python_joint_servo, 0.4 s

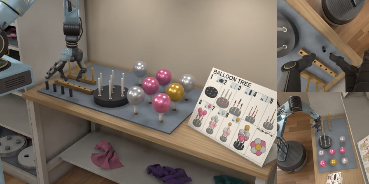R joints 4 47 25 118 -36 25 -91, 577 180 124, -6 5 -100, -75 65 8, 42, tips 0 -34 176, 30 125 157, 0 31 178, -30 124 157. Torso joints 611. Camera -535 -1323 910, 67 61 -43, 68 -74 0
arm.servo_j([0.062, 0.814, 0.437, 2.067, -0.626, 0.435, -1.584])
arm.gripper.move(0.042)
arm.move_thumb(0.000, -0.034, 0.176)
arm.move_index(0.030, 0.125, 0.157)
arm.move_middle(0.000, 0.031, 0.178)
arm.move_ring(-0.030, 0.124, 0.157)
torso.move(0.611)

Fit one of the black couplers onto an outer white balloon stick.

arm.servo_j([0.001, 0.869, 0.383, 2.059, -0.666, 0.368, -1.545])
arm.move_thumb(0.000, -0.033, 0.176)
arm.move_index(0.030, 0.126, 0.156)
